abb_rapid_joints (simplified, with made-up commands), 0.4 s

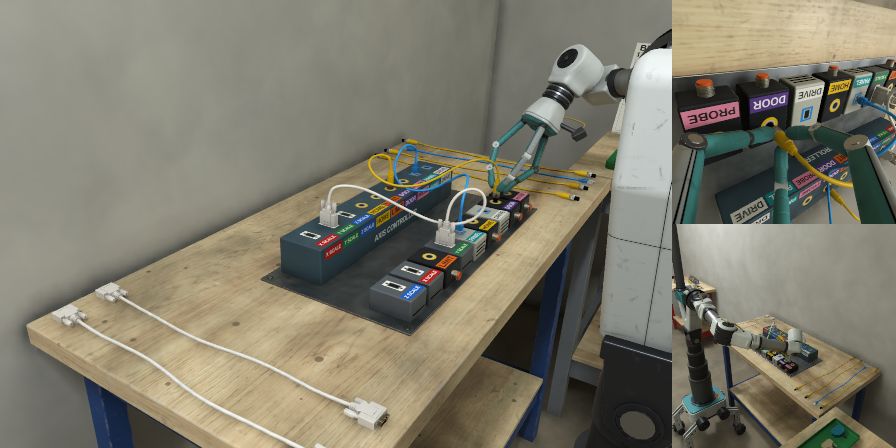R joints 105 102 -120 76 -49 76 83, 388 -568 82, 28 55 -79, 41 67 62, 15, tips 0 -19 200, 11 2 201, -11 2 200. Torso joints 368. Base. Camera -22 609 532, 53 -74 -41, -82 -58 0
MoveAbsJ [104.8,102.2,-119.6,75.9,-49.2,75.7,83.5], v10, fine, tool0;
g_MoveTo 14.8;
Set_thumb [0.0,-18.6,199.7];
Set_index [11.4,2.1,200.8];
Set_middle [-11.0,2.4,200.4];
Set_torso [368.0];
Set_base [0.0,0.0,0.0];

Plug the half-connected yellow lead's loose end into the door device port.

MoveAbsJ [104.4,102.1,-120.3,75.7,-48.7,74.9,82.8], v20, fine, tool0;
g_MoveTo 0.0;
Set_thumb [0.0,-18.4,199.6];
Set_index [-3.9,-0.2,196.3];
Set_middle [4.4,-0.2,195.5];
Set_base [-0.1,0.1,0.0];
